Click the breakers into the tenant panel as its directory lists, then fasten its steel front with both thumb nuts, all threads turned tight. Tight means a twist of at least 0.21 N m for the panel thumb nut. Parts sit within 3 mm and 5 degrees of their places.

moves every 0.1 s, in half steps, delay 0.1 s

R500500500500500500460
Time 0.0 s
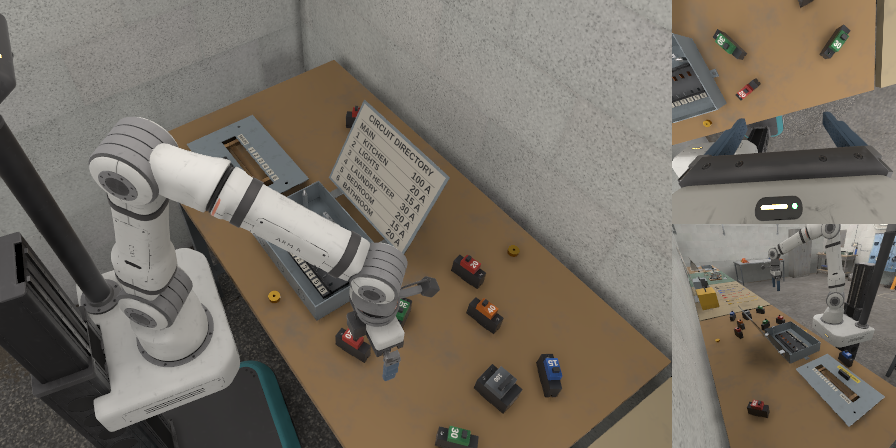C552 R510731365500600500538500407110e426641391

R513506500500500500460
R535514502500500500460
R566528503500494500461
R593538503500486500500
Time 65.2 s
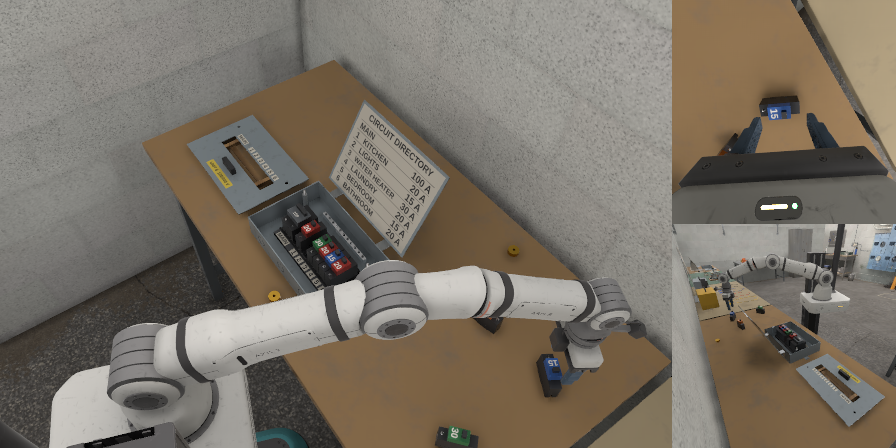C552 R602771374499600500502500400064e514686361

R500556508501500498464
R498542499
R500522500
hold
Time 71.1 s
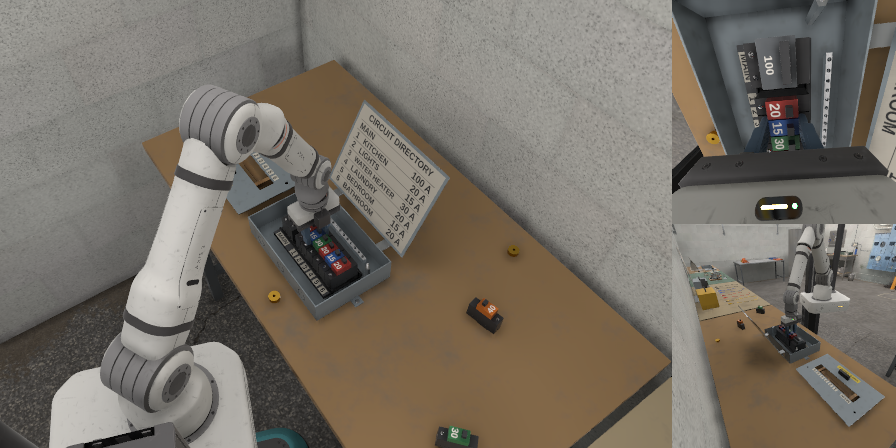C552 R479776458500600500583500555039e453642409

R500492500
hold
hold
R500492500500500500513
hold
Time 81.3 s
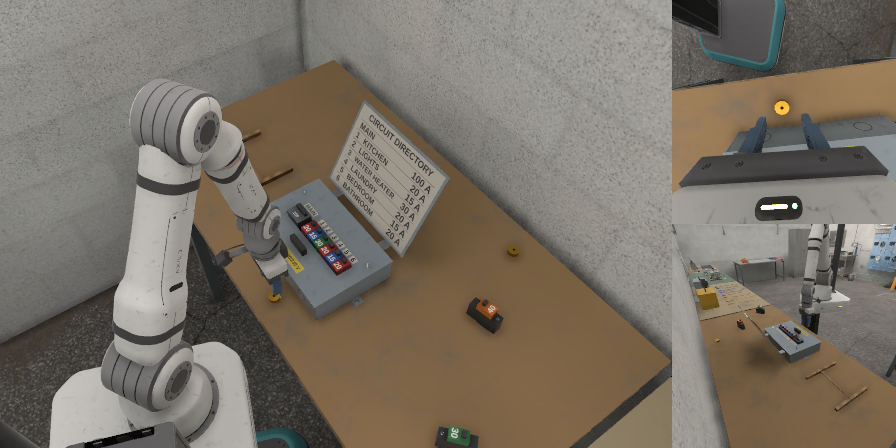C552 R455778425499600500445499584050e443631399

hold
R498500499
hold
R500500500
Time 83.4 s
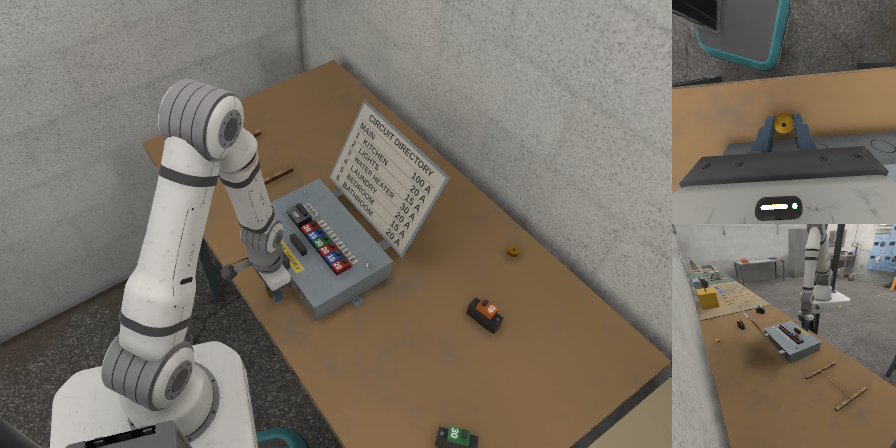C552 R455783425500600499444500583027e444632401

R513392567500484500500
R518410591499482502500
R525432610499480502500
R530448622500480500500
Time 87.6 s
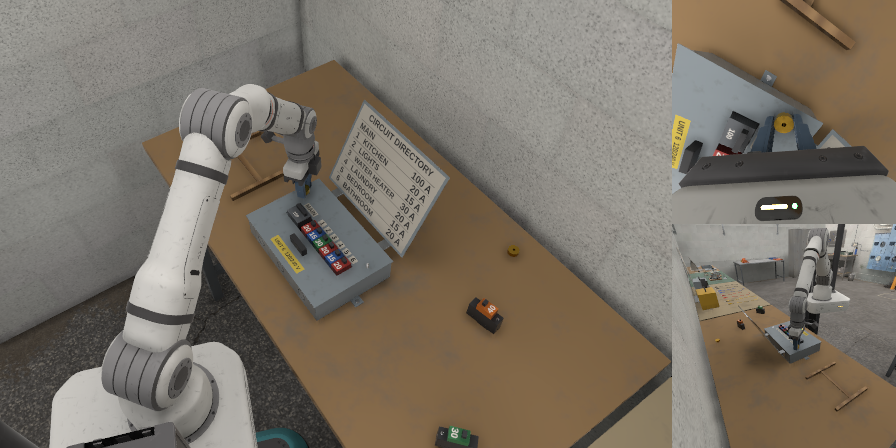C552 R471774492500600500556500583027e447655424

R498504499499624502500
R498504499500626500500
R498504499499626502500
R498504501499624502500
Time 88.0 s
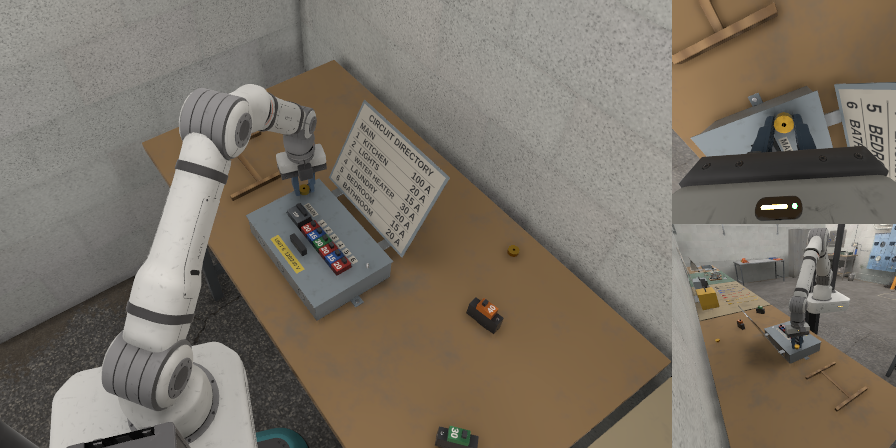C552 R471774492500600500600500507027e447655424

R498504501499624502500
R498504501499626502500
R498504501499626502500
R498504501499624502500
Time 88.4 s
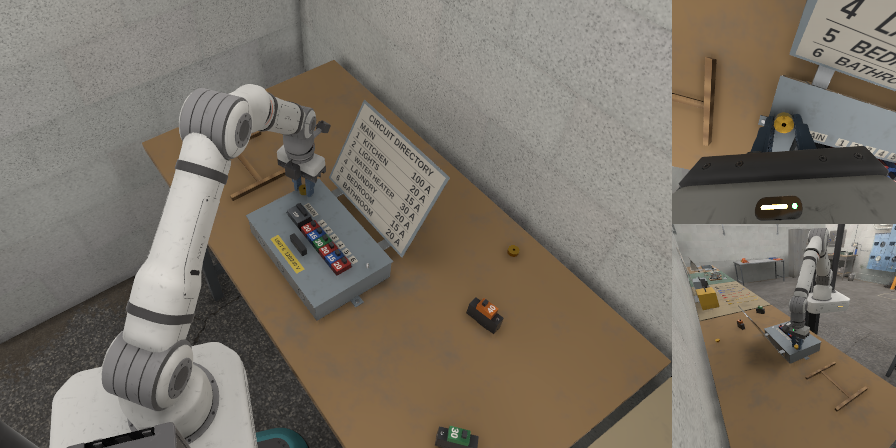C552 R471774492500600500568500427027e447655424

R499504502500624500500
R499504502500624500500
R499504502500626500500
R499504502500626500500
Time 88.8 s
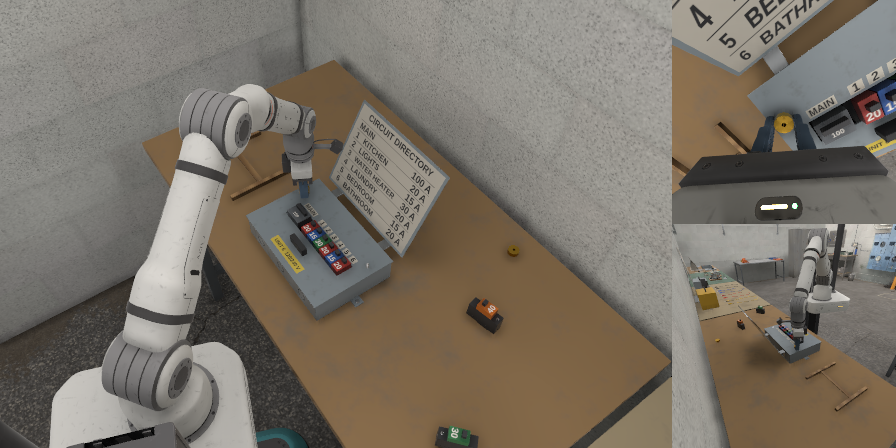C552 R471774492500600500486500401027e447655425

R499504502500624500500
R499504502500624500500
R499504502500626500500
R499504502500626500500
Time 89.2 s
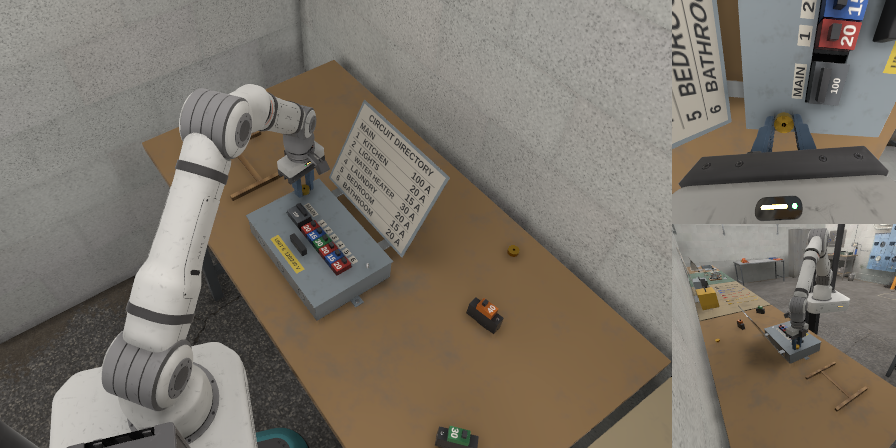C552 R471774492500600500414500450027e447655425

R500504500500616500500
R500504500500574500500
R500504500500530500500
hold
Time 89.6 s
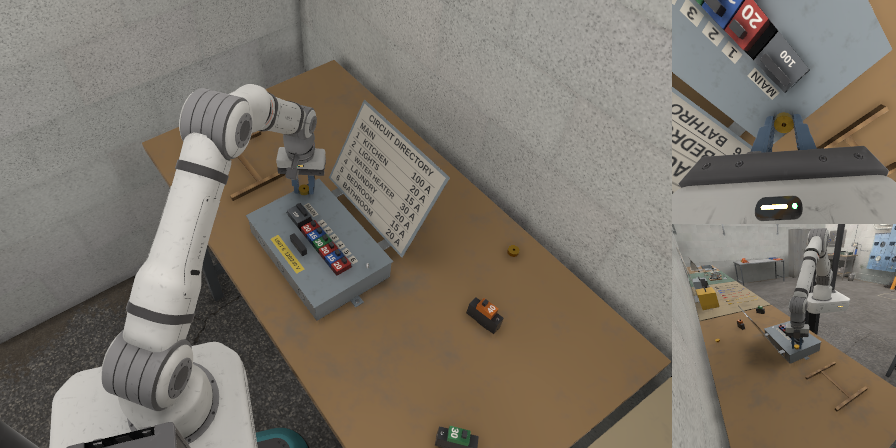C552 R471774492500600500401500513027e447655425

hold
R500504500500500500510
R500504500500500500507
hold
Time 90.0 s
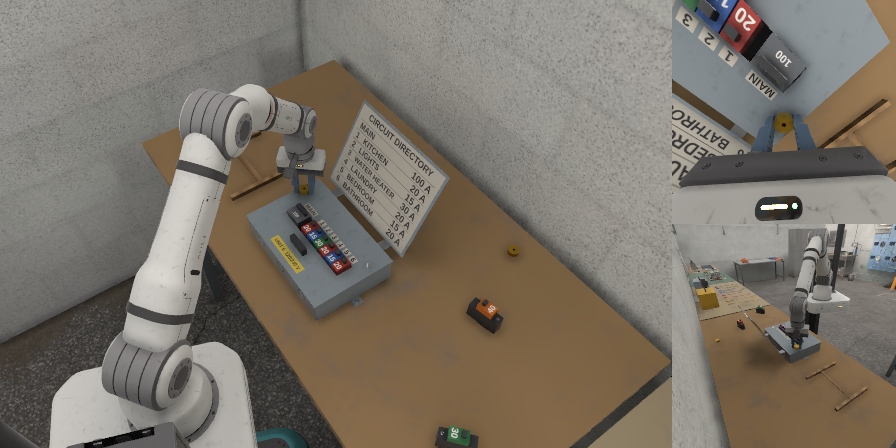C552 R471774492500600500401500514035e447655425

hold
R500500500500492500500
R500498500500454500500
R500498500500410500500
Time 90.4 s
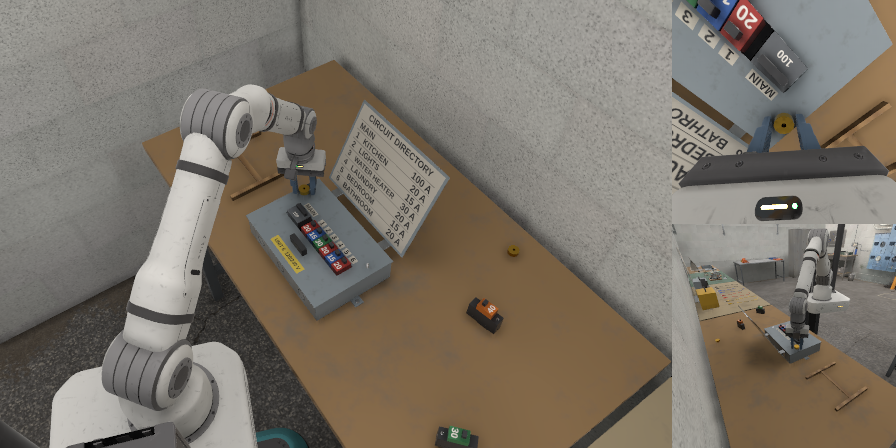C552 R471774492500600500400500501034e447656425

R500498500500386500500
R500498500500382500500
R500498500500382500500
R499498498500382500500
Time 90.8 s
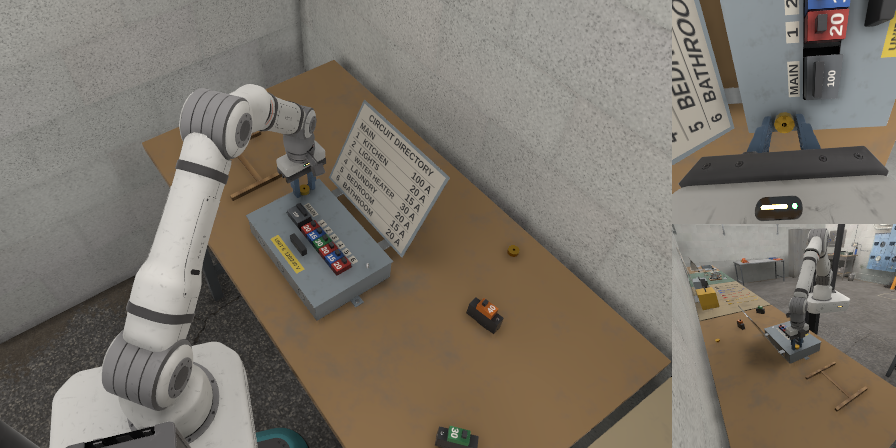C552 R471774492500600500432500426034e447655425

R499498498499382502500
R500498500499382502500
R502500501502382501500
R500500500502382501500
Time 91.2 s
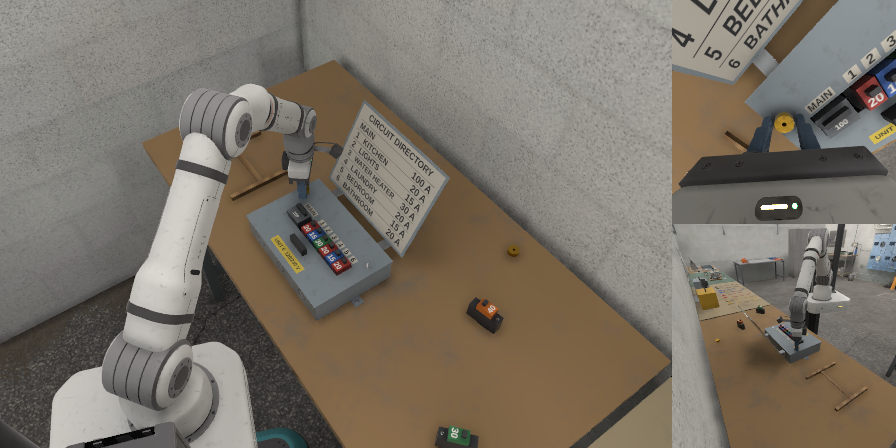C552 R471774492499600500512500401034e447655425

R500498500500382500500
R500498500500382500500
R500500500500382500500
R501500498500382500500
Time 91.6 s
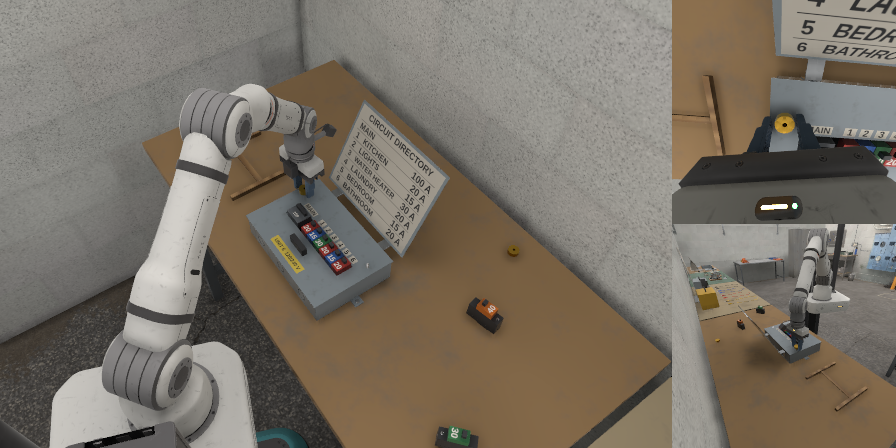C552 R471774492499600500583501444034e447655424

R500500500500382500500
R500500500500382500500
R500500500500382500500
R501500498500382500500
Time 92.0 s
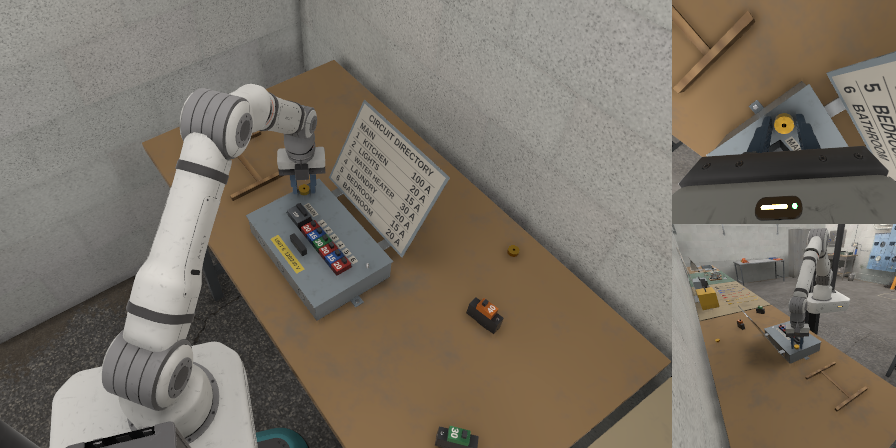C552 R471774492499600500597501526034e447655425

R500500500502382501500
R500500500502382501500
R500498500501382498500
R500498500501382498500
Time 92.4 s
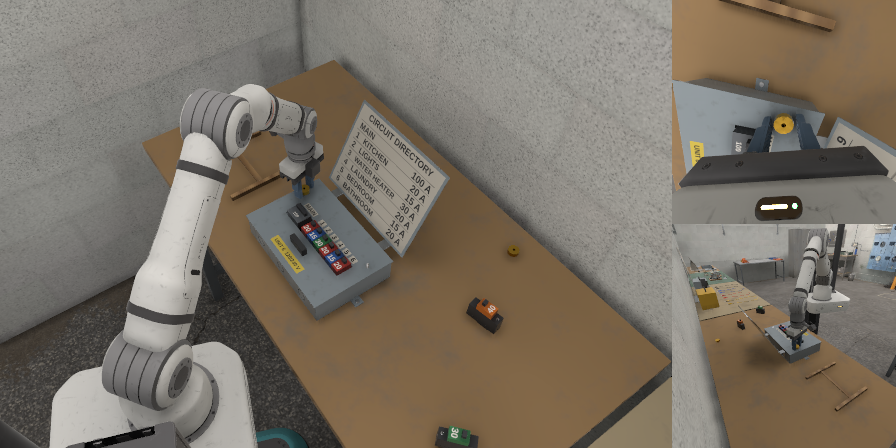C552 R471774492499600500544500590034e447655425

R498500499500382500500
R501500498500390500487
R500500500500428500500
hold
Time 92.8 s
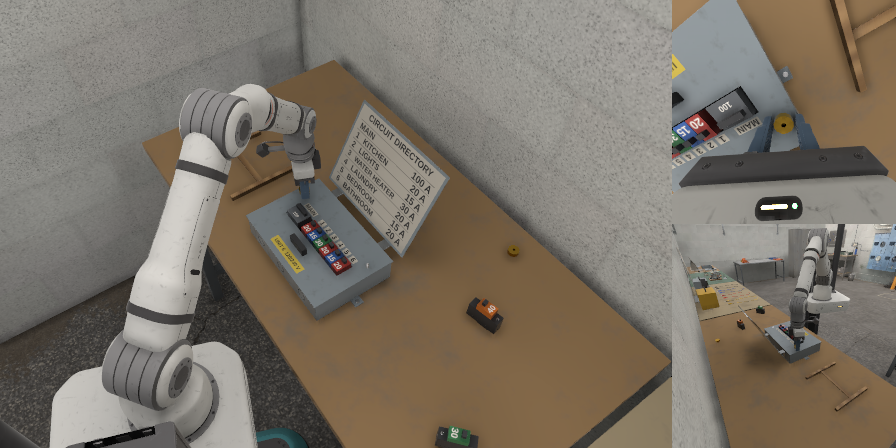C552 R471774492500600500473500596026e447655425

hold
R500500500500508500500
R500500500500550500493
R500500500500596500504
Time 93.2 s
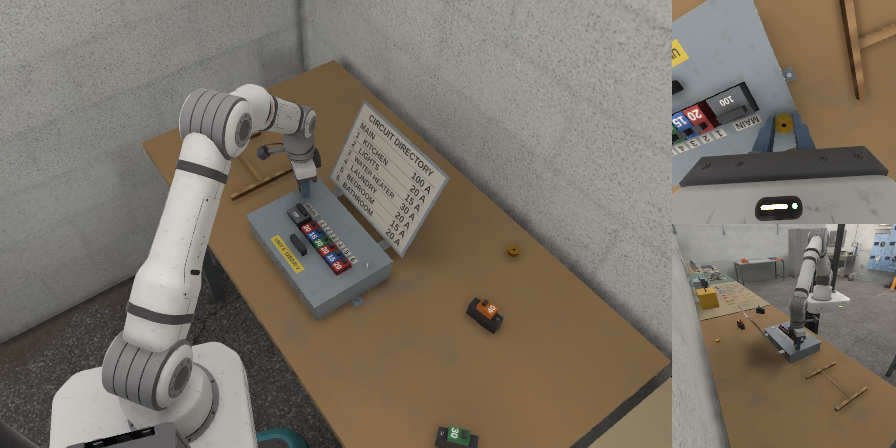C552 R471774492500600500484500599025e447655425

R500500500500620500500
R500500500500624500500
R500500500500624500500
R500500500500622500500
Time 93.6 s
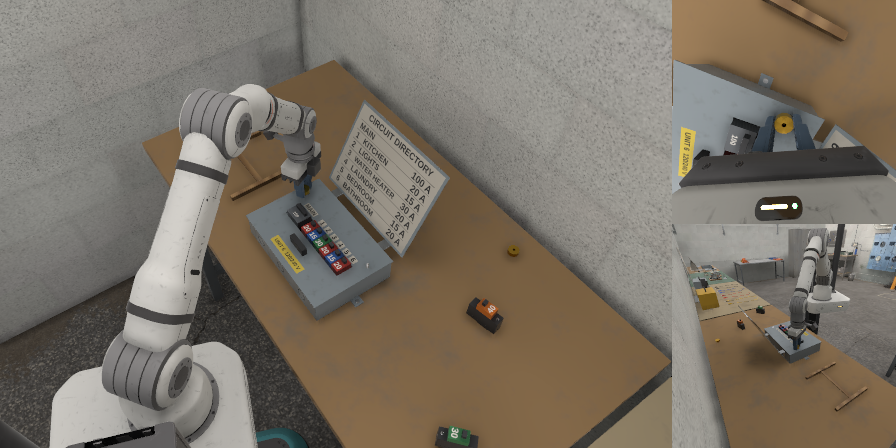C552 R471774492500600500566500575025e447655425

R500500500500622500500
R500500500500624500500
R500500500500624500500
R500500500500624500500
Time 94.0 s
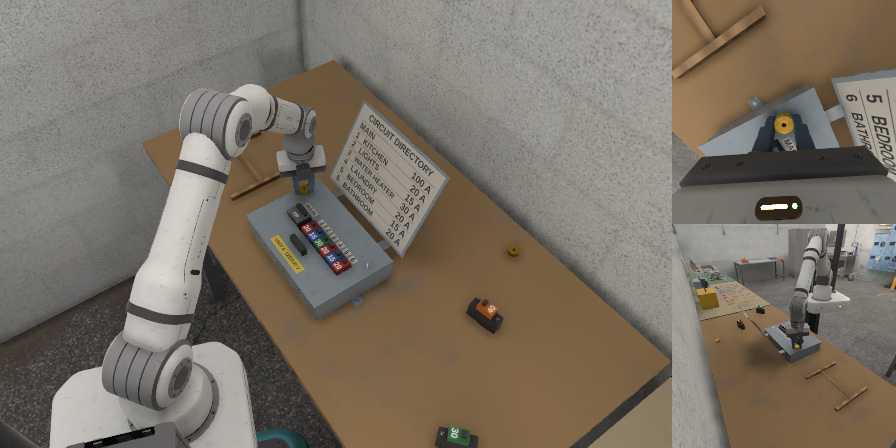C552 R471774492500600500600500495025e447655425

R500500500500624500500
R500500500500624500500
R498500499500624500500
R498500499500624500500
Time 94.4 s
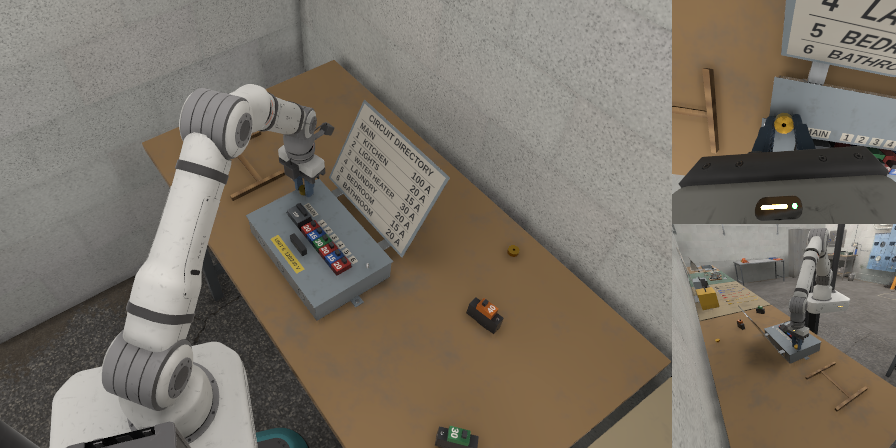C552 R471774492500600500558500419025e447655424

R498500499499622502500
R498500499499622502500
R498500499500624500500
R498500501500624500500
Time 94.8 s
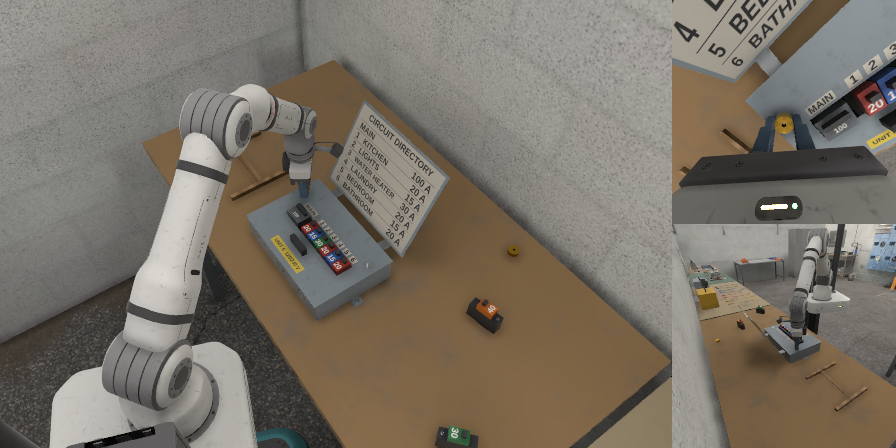C552 R471774492500600500473500404025e447655424

R498500501499624502500
R498500501500624500500
R499500502500624500500
R499500502499616502500
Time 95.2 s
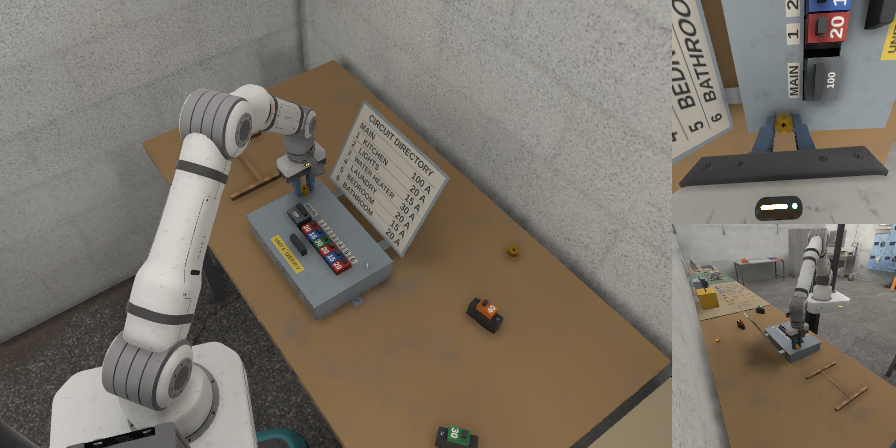C552 R471774492500600500408500461025e447655425

R499500502500574500500
R499500502500528500500
hold
hold
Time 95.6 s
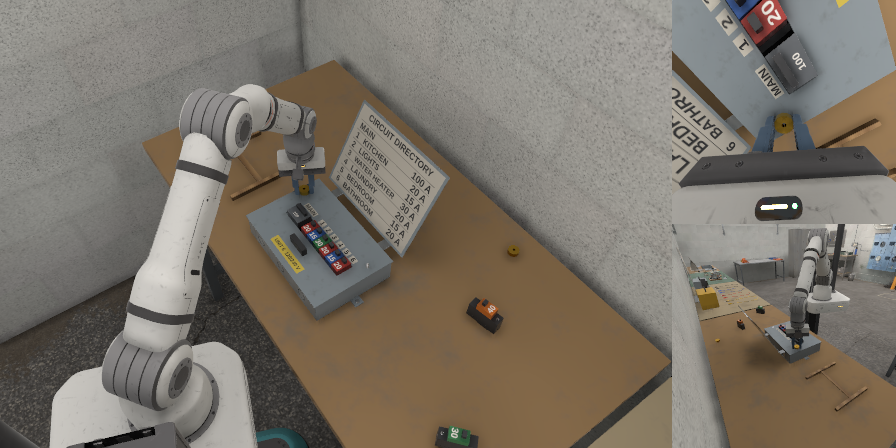C552 R471774492500600500400500493025e447655425

R499500502500486500510
R499500502500468500509
R499500502500430500500
R500500500500396500500
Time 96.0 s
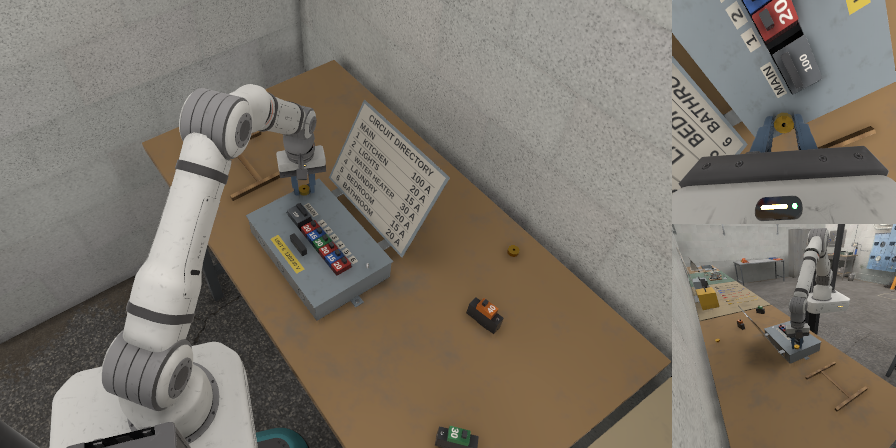C552 R471774492500600500405500468034e447655425

R500500500500380500500
R500500500500376500500
R500500500499376502500
R501500498499376502500
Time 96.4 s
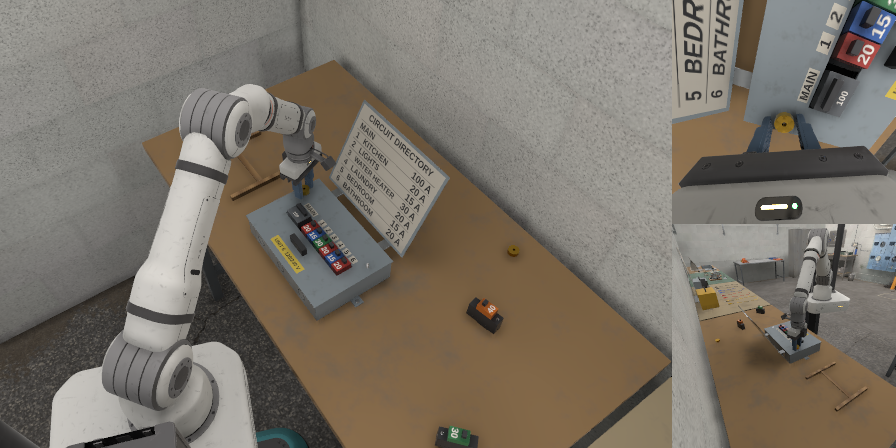C552 R471774492500600500465500406034e447655425

R501500498500378500500
R500500500500376500500
R500500500500376500500
R500500500500376500500
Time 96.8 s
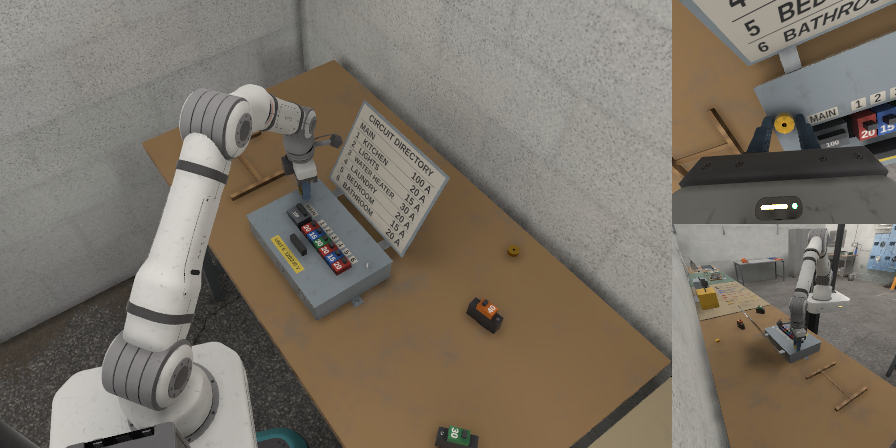C552 R471774492500600500551500414034e447655425

R500500500500378500500
R498498499500378500500
R500500500500376500500
R500500500500376500500
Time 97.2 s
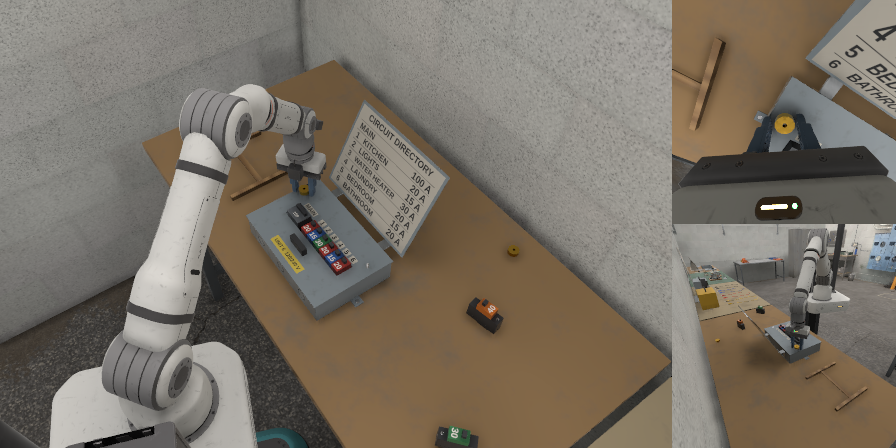C552 R471774492500600500599500486034e447655425

R500500500500376500500
R500500500500376500500
R501498498500376500500
R501498498500378500500
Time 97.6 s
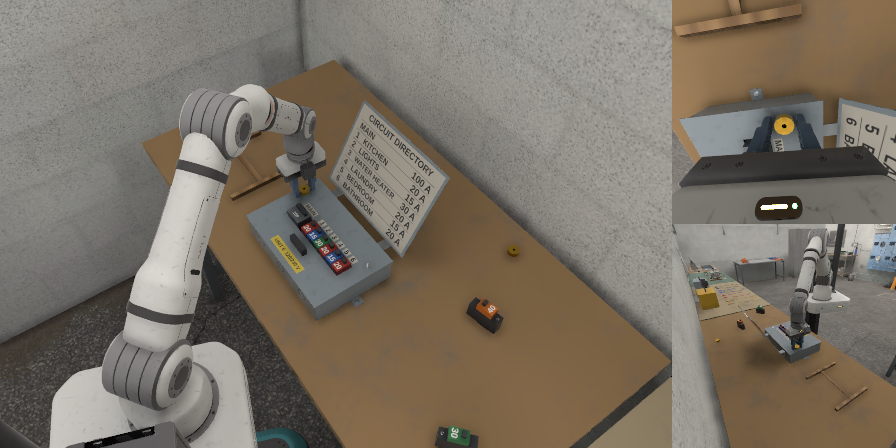C552 R471774492500600500572500569034e447655425

R500500500500378500500
R500500500500376500500
R500500500500376500500
R500500500500376500500
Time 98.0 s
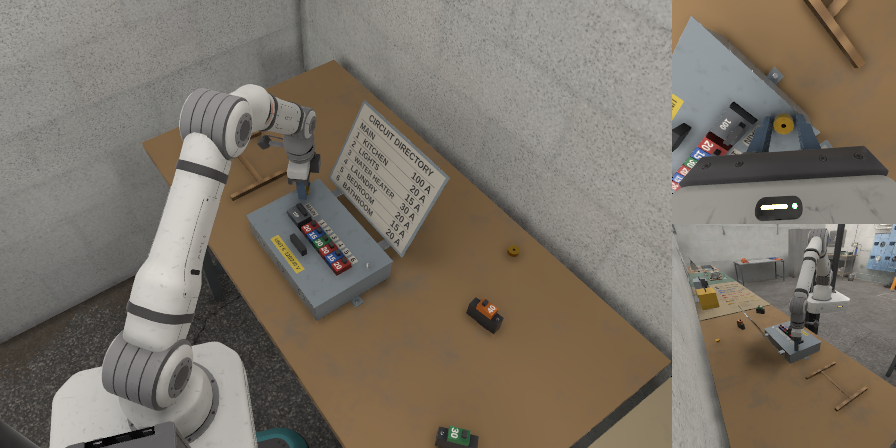C552 R471774492500600500491500600034e447655425

R500500500500376500500
R500500500500386500486
R500498500502428501500
R500498500502472501500
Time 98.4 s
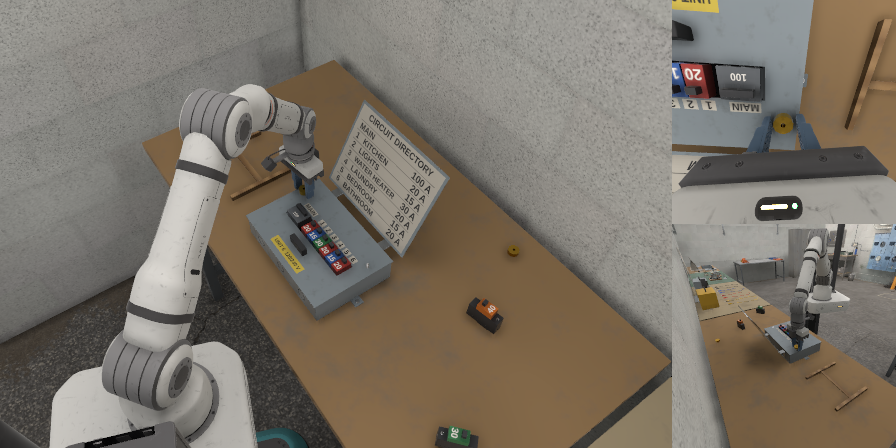C552 R471774492500600500426500567028e447655425

hold
R499500502500508500500
R499500502500550500500
R499500502500596500493
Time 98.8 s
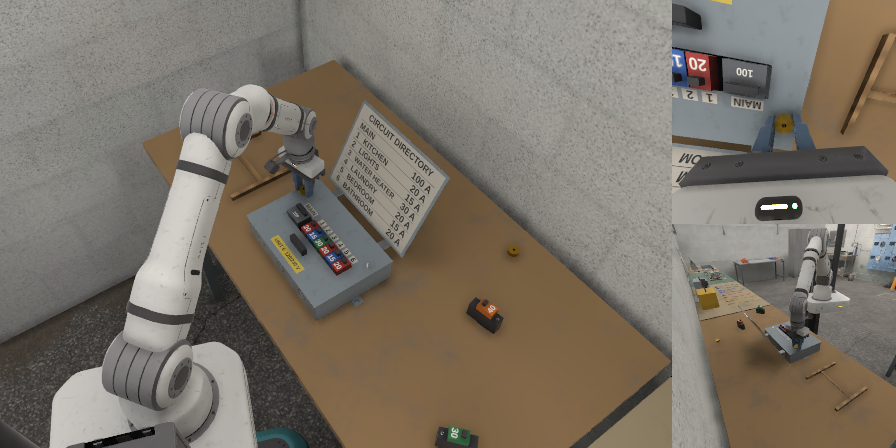C552 R471774492500600500434500575025e447655425

R499500502500620500504
R499500502500624500500
R499500502499626502500
R499500502499626502500
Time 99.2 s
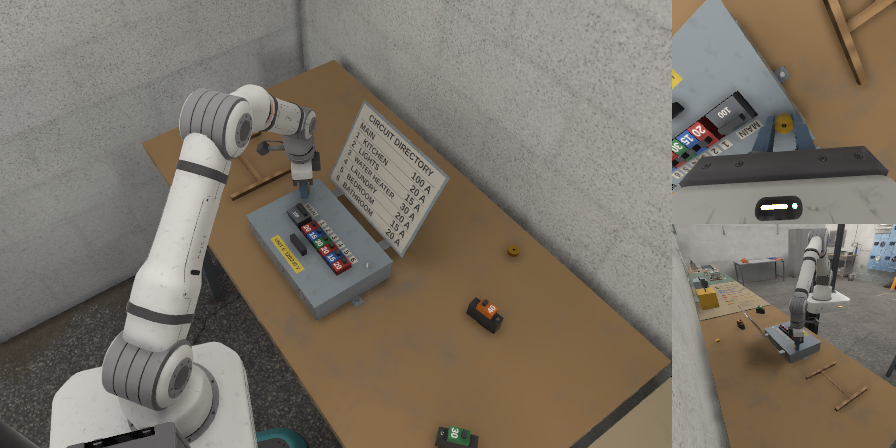C552 R471774492500600500514500599025e447655425

R500500500500626500500
R500500500500626500500
R500500500500624500500
R500500500500622500500
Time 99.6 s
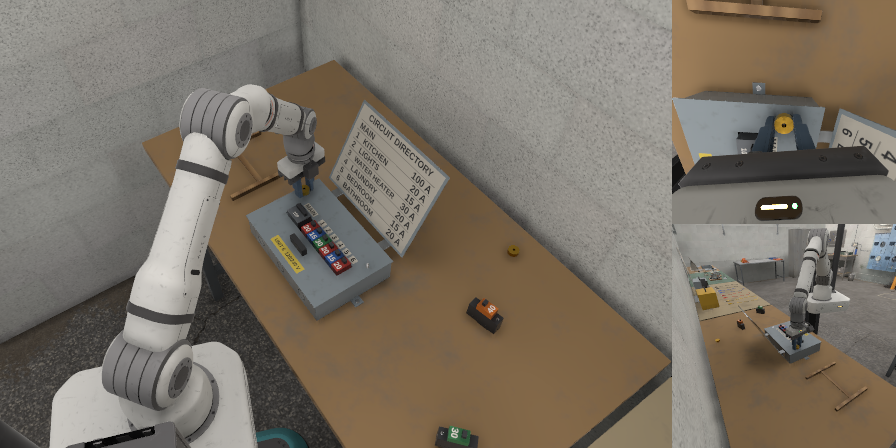C552 R471774492500600500587500550025e447655425

R500500500500624500500
R500500500499624502500
R500500500499624502500
R500500500499624502500
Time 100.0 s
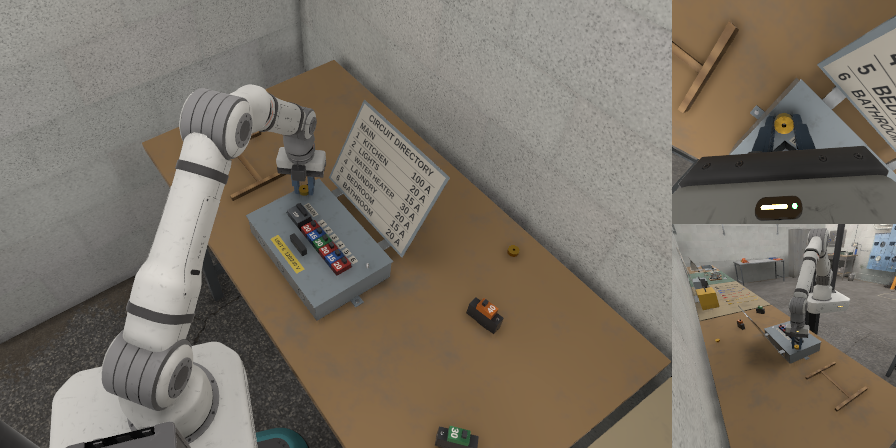C552 R471774492500600500593500463025e447655425

R498500499499624502500
R498500501499624502500
R498500501500624500500
R498500501500624500500
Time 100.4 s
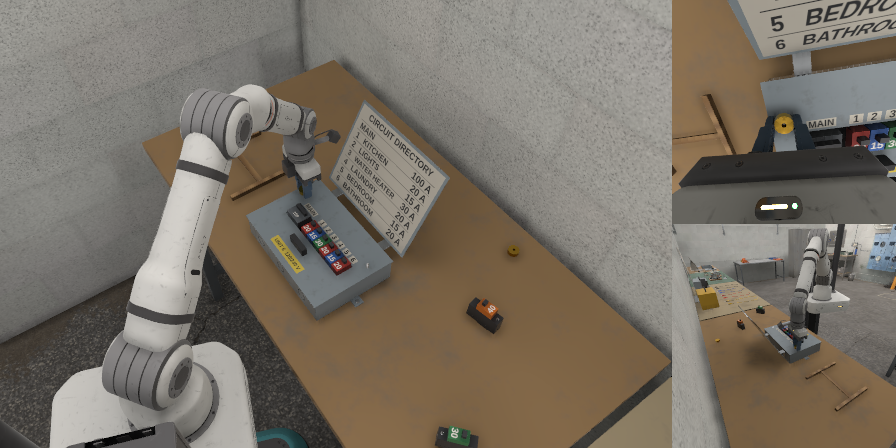C552 R471774492500600500529500404025e447655425

R498500501500622500500
R498500501500622500500
R498500501500624500500
R498500501500624500500
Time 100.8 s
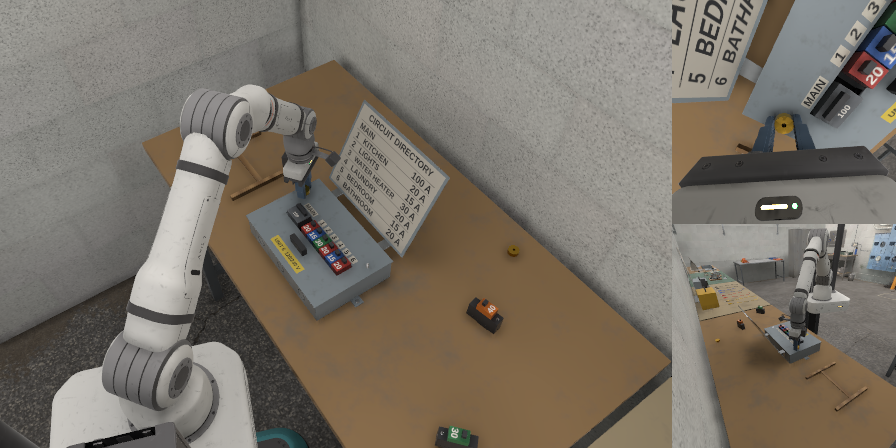C552 R471774492500600500444500417025e447655425

R498500501500624500500
R499500502500616500500
R499500502500574500500
R499500502500528500500
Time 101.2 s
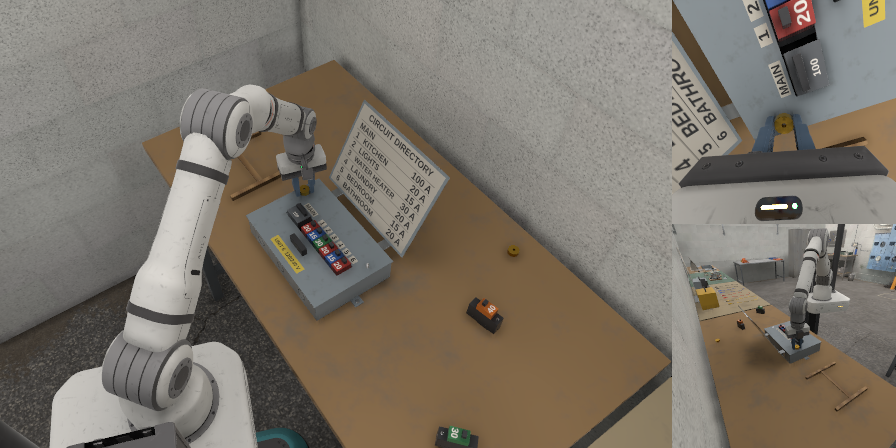C552 R471774492500600500402500479025e447655425

hold
hold
R499498502500488500510
R499498502500470500509
